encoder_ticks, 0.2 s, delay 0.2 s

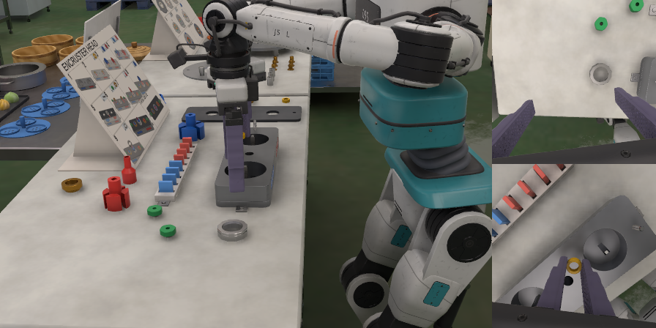R joints 85 19 -82 98 -94 98 -41, 428 -36 87, 0 -1 -100, -87 -50 1, 22. L joints 113 61 -103 97 102 -96 35, 461 350 173, 1 0 -100, 0 -100 0, 128. Torso joints 359. Base. Camera 503 1374 633, -6 -91 -41, -100 8 -4
3012,2261,1120,3159,979,3160,1576,22,3337,2745,877,3150,3203,955,2446,128,359,0,0,2048

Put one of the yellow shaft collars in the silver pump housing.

3027,2052,1107,2982,967,3146,1607,12,3337,2745,877,3150,3204,955,2446,128,359,0,0,2048
